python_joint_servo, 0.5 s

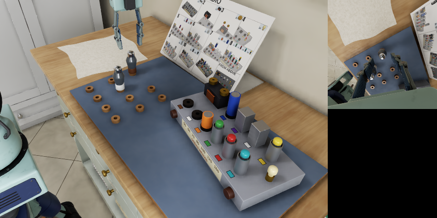R joints -44 37 -26 82 17 65 -62, 530 259 159, 0 0 -100, 98 -21 0, 61. Torso joints 416. Base. Camera 117 -523 600, 44 61 -66, 81 -59 0
arm.servo_j([-0.772, 0.651, -0.449, 1.425, 0.297, 1.131, -1.082])
arm.gripper.move(0.061)
torso.move(0.416)
base.move(0.000, 0.000, 0.000)

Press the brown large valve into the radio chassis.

arm.servo_j([-0.752, 0.712, -0.415, 1.477, 0.316, 1.018, -1.098])
